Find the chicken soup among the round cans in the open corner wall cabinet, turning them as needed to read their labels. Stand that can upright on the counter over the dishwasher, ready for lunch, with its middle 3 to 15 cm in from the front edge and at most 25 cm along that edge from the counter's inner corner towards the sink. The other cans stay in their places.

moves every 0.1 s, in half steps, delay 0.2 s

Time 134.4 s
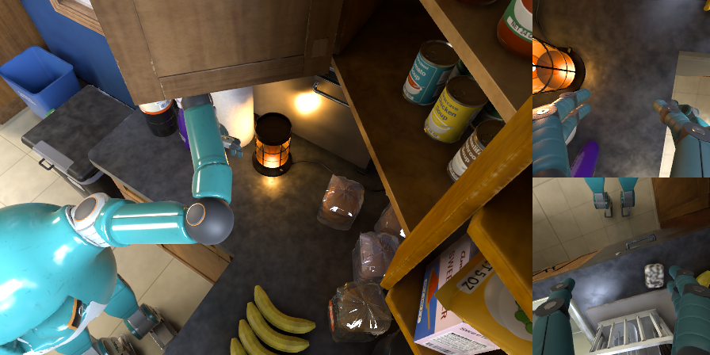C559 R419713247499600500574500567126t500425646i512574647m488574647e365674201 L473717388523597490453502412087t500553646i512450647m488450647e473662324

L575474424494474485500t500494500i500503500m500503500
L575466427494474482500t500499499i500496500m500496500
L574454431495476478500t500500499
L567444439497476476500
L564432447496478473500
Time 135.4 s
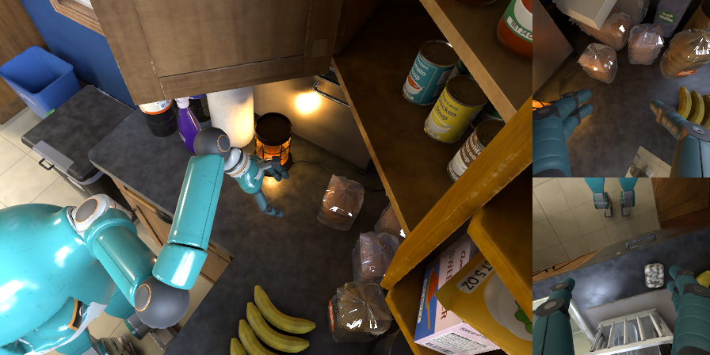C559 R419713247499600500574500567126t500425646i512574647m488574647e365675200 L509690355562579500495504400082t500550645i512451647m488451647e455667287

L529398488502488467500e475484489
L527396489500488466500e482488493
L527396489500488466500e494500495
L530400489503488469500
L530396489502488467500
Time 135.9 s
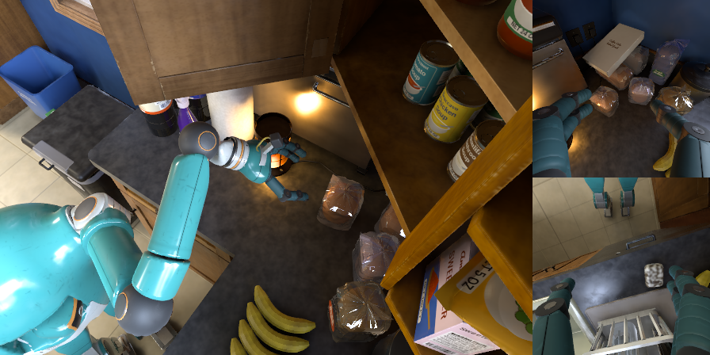C559 R419713247499600500574500567126t500425646i512574647m488574647e365674201 L518662351582556509509503400082t500550645i512451647m488451647e449664283

L530398489502488467500
L529398491503488466500
L536400491503488466500
L547406490504488467500
L563418493505488470500
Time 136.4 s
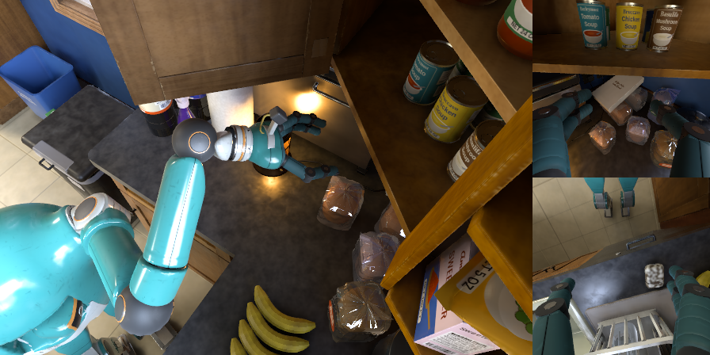C559 R419713247499600500574500567126t500425646i512574647m488574647e365674201 L526634348593530520521500402082t500550645i512451647m488451647e449664283

L581432500506488471500
L590452505507488477500
L590474508509490484500
L577488508508492488500
L556496508505494491500
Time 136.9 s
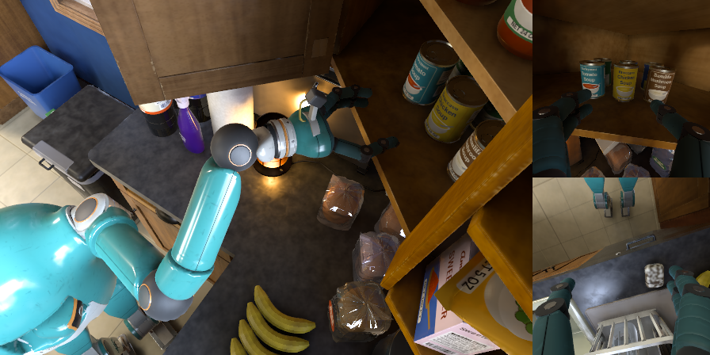C559 R419713247499600500574500567126t500425646i512574647m488574647e365674200 L546614347595506532532498405082t500550645i512451647m488451647e457666290

L530500505
L512500502
hold
hold
L503502500t500498500
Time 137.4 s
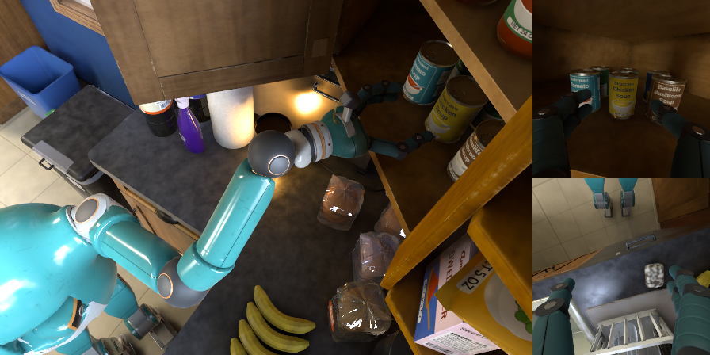C559 R419713247499600500574500567126t500425646i512574647m488574647e365674201 L557613349594500535535499406082t500550645i512451647m488451647e463668296

L514502502t500497500i500501500m500501500
L529502506503502500500t500490500i500507500m500507500
L546504513t500498500i500501500m500501500
L561506518500502500500t500491500i500507500m500507500
L561504520500502500500t500504500i500500499m500500499
L553502521t500495500i500506500m500506500
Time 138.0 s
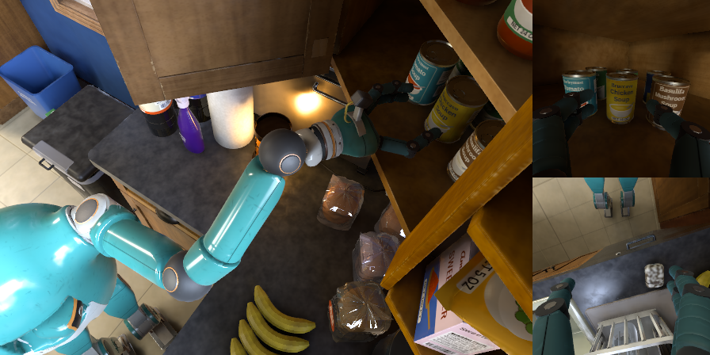C559 R419713247499600500574500567126t500425646i512574647m488574647e365674201 L562614350594500534534501406072t500544645i512455647m488455647e466668300

L543500518t500505500i500498500m500498500
L535500514
L529500512
L526500509
L516498506
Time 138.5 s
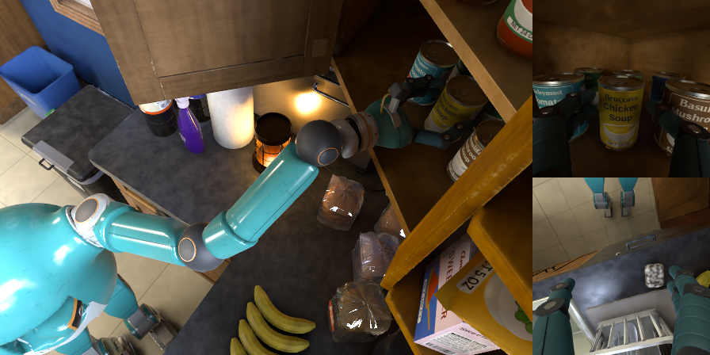C559 R419713247499600500574500567126t500425646i512574647m488574647e365674200 L576615355594500534534501406071t500545646i512456647m488456647e471665313

hold
hold
hold
Lt500496500i500504500m500504500
Lt500488500i500512500m500512500
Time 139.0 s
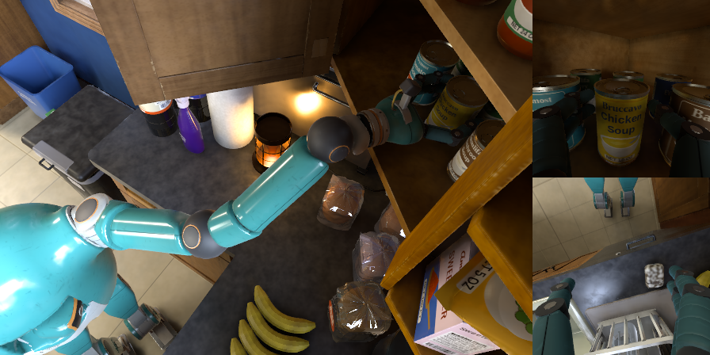C559 R419713247499600500574500567126t500425646i512574647m488574647e365674201 L580614356594500534534501406074t500546646i512455647m488455647e472664317

Lt500488500
Lt500499500i500501500m500501500
Lt500491498i500506499m500506499
Lt500481496i500513498m500513498
Lt500476495i500518497m500518497
L497494500
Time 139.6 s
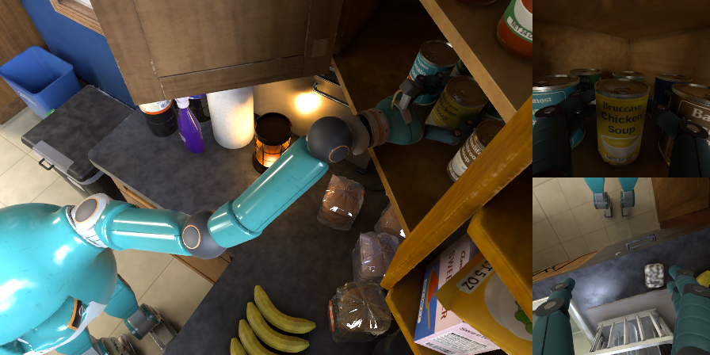C559 R419713247499600500574500567126t500425646i512574647m488574647e365674201 L580614356594500533533501406063t500540645i512460647m488461647e472664317

L493488499t500475494i500522496m500521496
L487484497
L484482494
L488486495
hold
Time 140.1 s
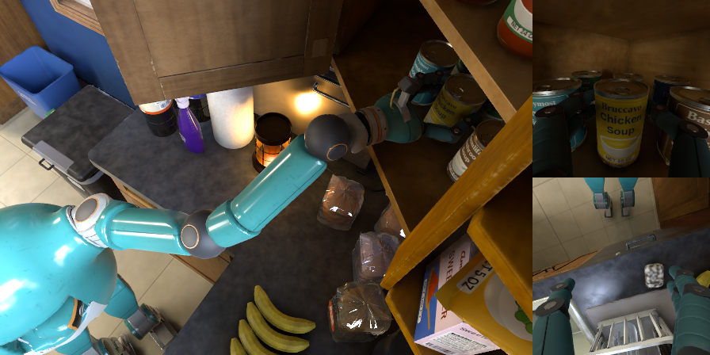C559 R419713247499600500574501567126t500425646i512574647m488574647e365674201 L578612355594500533533501406061t500539645i512461647m488461647e472663317

hold
hold
L485498496
L466496487e487502460
L444494479500502500500
L426492476500504500500
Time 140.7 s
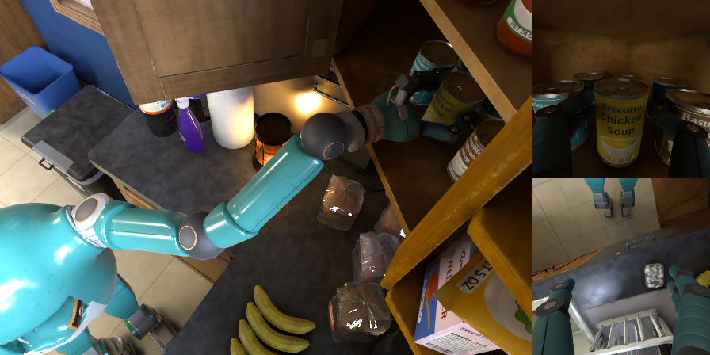C559 R419713247499600500574501567126t500425646i512574647m488574647e365674201 L576611355594500533533501406061t500539645i512461647m488461647e471662315

L410496479500510500500
L399496483500516500500
L393496488500520500500
L390496488499524502500
L390498488499526502500
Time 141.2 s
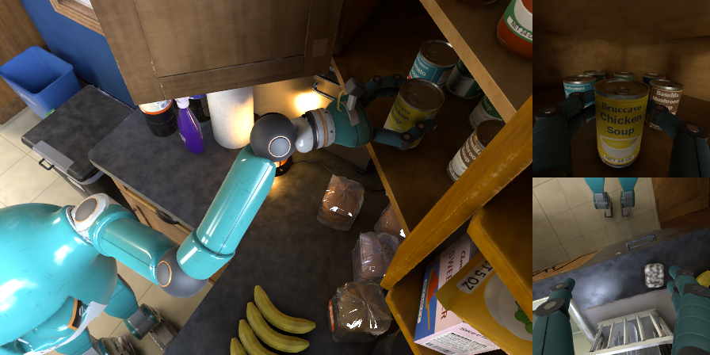C559 R419714247499600500574501567126t500425646i512574647m488574647e365674201 L556610350597499526526500403061t500539645i512461647m488461647e462663298

L394502486500526500500
L414522477500530500500
L439544470500536503500e463480482
L470566461500538503500e478492486
L491578458500540500500e494502492
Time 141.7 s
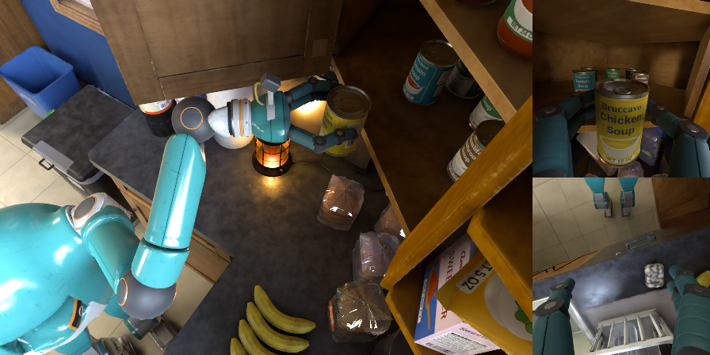C559 R419713247499600500574501567126t500425646i512574647m488574647e365674201 L528612345600499502502500400061t500539645i512461647m488461647e450658288

L503584456500540500500e504508495
L504584459500538500500e509506502
L502586457500538503500
L498584459500538503500
L494588461500538500500e501482517
